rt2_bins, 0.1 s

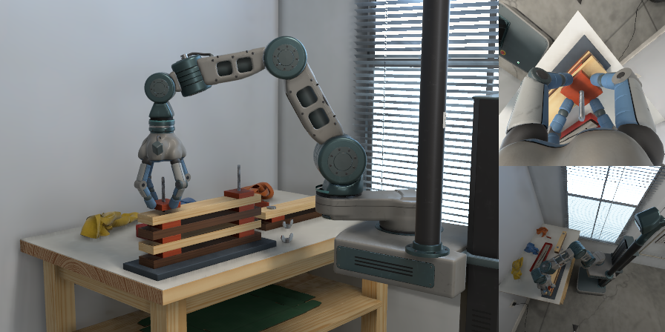R 509 361 1007, 0 0 -100, 100 -9 0, 51, tips 0 -34 157, 34 0 157, 0 35 156, -36 0 157. Base. Camera -646 1482 1337, 62 -77 -16, -78 -62 0

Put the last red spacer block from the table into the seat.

0 128 128 126 128 128 128 198 128 128 128 128 128 128 128 128 128 128 128 128 128 128 128
